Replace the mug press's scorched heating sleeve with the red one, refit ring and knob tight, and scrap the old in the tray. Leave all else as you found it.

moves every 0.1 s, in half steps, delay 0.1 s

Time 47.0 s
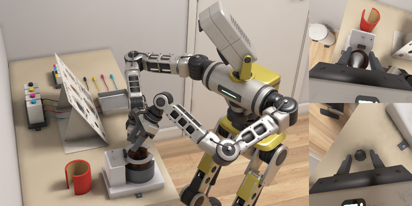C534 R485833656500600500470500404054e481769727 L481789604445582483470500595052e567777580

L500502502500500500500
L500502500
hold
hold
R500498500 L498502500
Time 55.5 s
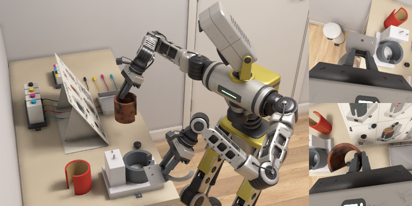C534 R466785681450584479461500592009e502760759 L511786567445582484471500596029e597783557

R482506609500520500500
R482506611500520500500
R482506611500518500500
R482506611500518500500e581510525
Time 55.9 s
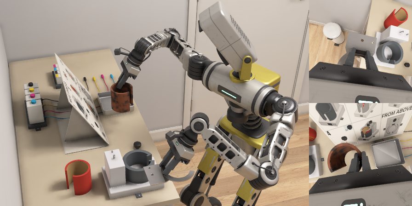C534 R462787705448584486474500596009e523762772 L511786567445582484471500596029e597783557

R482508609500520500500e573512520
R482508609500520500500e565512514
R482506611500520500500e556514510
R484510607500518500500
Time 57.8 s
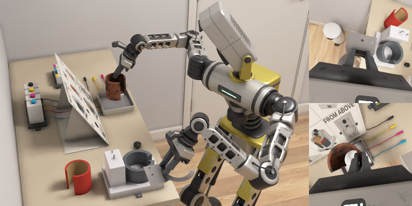C534 R455803747446584500499500600009e550768777 L511786567445582483471500596029e597783557

R500550500
R500538502
R502524502
R502510500e500510498
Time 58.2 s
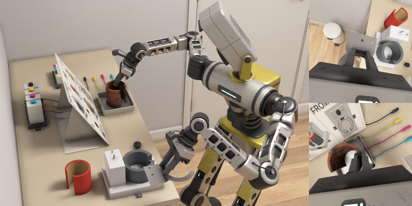C534 R455813748446584500499500600009e551769777 L511786567445582483471500596029e597783557

R500504498500500500527
hold
hold
hold
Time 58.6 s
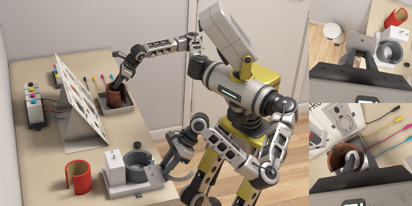C534 R455815748446584500499500600036e551770777 L511786567445582483471500596029e597783557

hold
hold
R502476500
R500452496
R499446470500502498500
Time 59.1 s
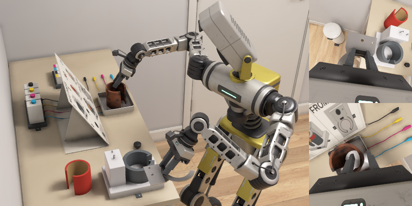C534 R455812748446584500499500600036e551770777 L511786567445582483471500596029e597783557

R494454438
R493470410500502498500e436490496
R492484396500504498500e418492489
R492490390e407490481
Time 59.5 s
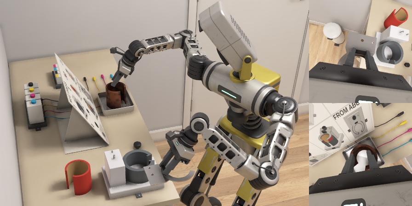C534 R454803733447585500500500600036e542767777 L511786567445582483471500596029e597783557

R492490388500502498500e399484473
R492492388500504498500e393486462
R492492388500504498500e390490450
R492490388498502498500
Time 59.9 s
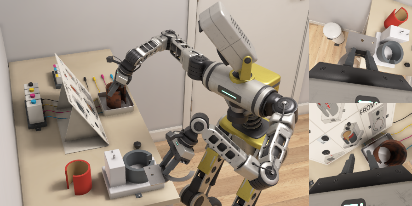C534 R452801709448585502503500600036e521764771 L511786567445582483471500596029e597783557

R492492390498502498500
R490492390500504498500
R490492390500504498500
R490494388500502498500
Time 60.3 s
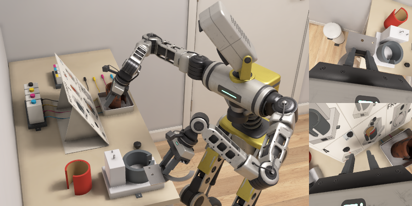C534 R451800686449586503506500600036e499761756 L511786567445582483471500596029e597783557

R488494388500502498500
R484496388500504498500e440488392
R480498391498504498500e452488392
R478500391498502498500e464488393 Le498506502
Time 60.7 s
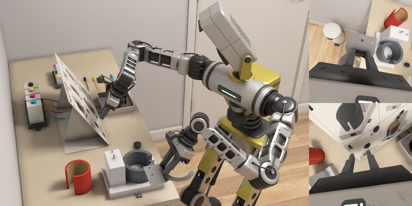C534 R448799662451587504508500600036e483759734 L511786567445582483471500596029e597783557

R478502391500502498500
R474502391500502498500
R472504393
R470506395498502500500
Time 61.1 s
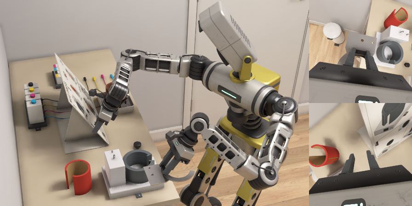C534 R443799638453588505510499599036e477757710 L511786566445582483471500596029e597783557

R466508393498504498500
R464510395
R465512401500502500500
R471510423
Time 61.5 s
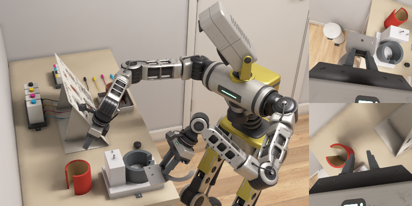C534 R436801616455589506513500599036e479758685 L511786566445582483471500596029e597783557

R478506445498500500500
R485502471
hold
R496500498500500502500
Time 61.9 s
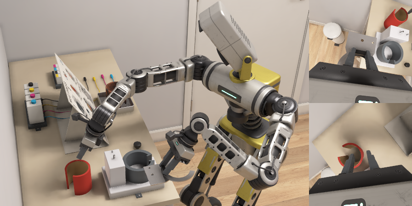C534 R432802606456589506514500599036e485758669 L511786566445582483471500596029e597783557

hold
hold
hold
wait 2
R496518502
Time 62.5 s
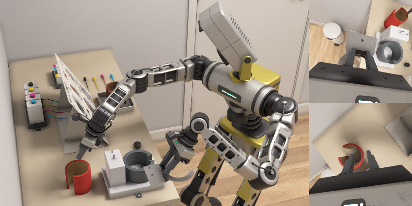C534 R432802606455589506514500599036e485758668 L511786567445582483471500596029e597783557

R492538506500502500500
R490548506
R494544502
R498538500
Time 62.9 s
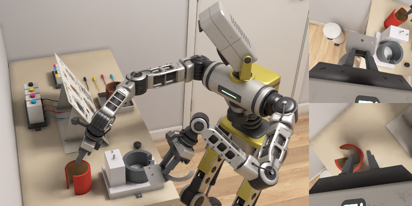C534 R431809606455589507515500599036e485761668 L511786567445582483471500596029e597783557

R498534500
R498520500
R500508500
hold
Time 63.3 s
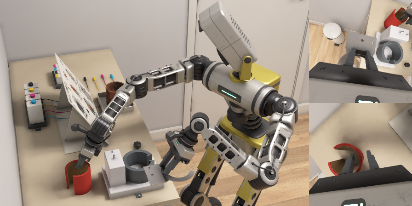C534 R430816607455589507515500599036e485764668 L511786567445582483471500596029e597783557

R500500500500500500464
hold
hold
hold
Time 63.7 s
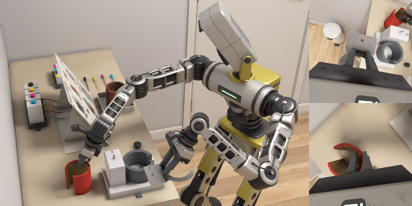C534 R430816606455589507515500599009e485765668 L511786567445582483471500596029e597783557

hold
hold
R500476500
R500448500
R504420498498492500500
